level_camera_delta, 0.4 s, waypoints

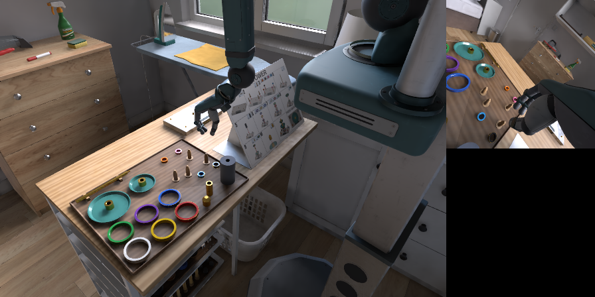R -53 536 792, 3 100 -2, -89 3 46, 16, tips 16 31 124, 24 63 125, 6 62 126. Base. Camera 1534, 0 61 79, 100 0 0

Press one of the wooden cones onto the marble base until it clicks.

R491597536502506503501t500500500i500500499m500500500 B500500500
